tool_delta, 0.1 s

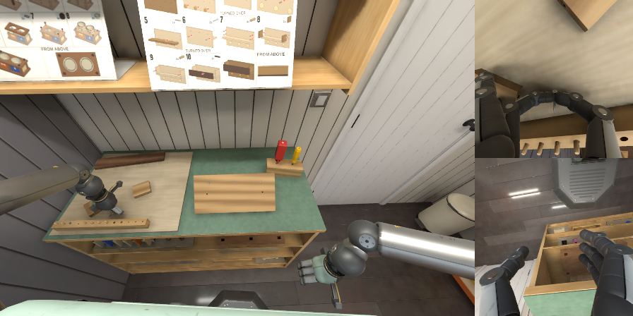R 286 744 113, -1 100 0, -100 -1 4, 83, tips 0 -51 145, 23 49 146, 0 50 147, -23 50 147. L -573 760 369, -15 99 6, 90 16 -41, 0, tips 0 10 129, 23 -95 136, 0 -6 130, -23 -93 137. Base. Head 2 47. Camera 1643, 0 73 68, 100 0 0

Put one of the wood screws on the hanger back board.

R500500500500500500501t500500500i500500500m500499500r500500500 L501500496500500500500t500498498i500505504m500504498r500501500 B500500500 E499500
